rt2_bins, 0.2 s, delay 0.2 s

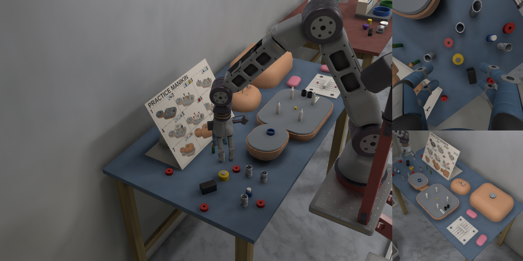R 737 192 138, 0 -1 -100, -68 73 -1, 86, tips 18 -54 147, 18 48 147, -18 48 147, -18 -48 147. Base. Camera 129 1196 1108, 47 -65 -60, -83 -55 -5

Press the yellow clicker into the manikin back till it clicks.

0 128 128 128 128 128 128 139 128 133 128 128 122 128 128 122 128 128 134 128 128 128 128
